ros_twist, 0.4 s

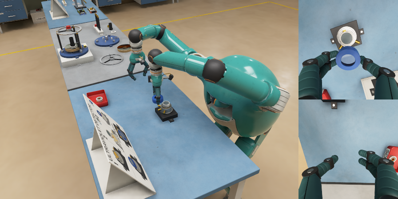R 364 -413 151, -1 0 -100, 99 -15 -1, 50, tips 0 -34 146, 12 33 147, -12 33 147. L 392 -204 119, 0 1 -100, 55 84 1, 47, tips 0 33 145, 12 -31 146, -12 -31 146. Base. Camera 1011 641 861, -45 -68 -58, -81 59 -5

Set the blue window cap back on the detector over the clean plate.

right_twist: {linear: {x: 0.000, y: 0.000, z: 0.000}, angular: {x: 0.00, y: 0.00, z: 0.00}}
right_gripper: {position: 0.049}
right_thumb: {thumb_x: 0.000, thumb_y: 0.000, thumb_z: 0.000}
right_index: {index_x: 0.000, index_y: 0.000, index_z: 0.000}
right_middle: {middle_x: 0.000, middle_y: 0.000, middle_z: 0.000}
left_twist: {linear: {x: -0.012, y: 0.005, z: -0.002}, angular: {x: -0.02, y: -0.02, z: 0.04}}
left_gripper: {position: 0.033}
left_thumb: {thumb_x: 0.000, thumb_y: 0.000, thumb_z: 0.000}
left_index: {index_x: 0.000, index_y: 0.000, index_z: 0.003}
left_middle: {middle_x: 0.000, middle_y: 0.004, middle_z: -0.002}
cmd_vel: {linear: {x: 0.000, y: 0.000}, angular: {z: 0.000}}
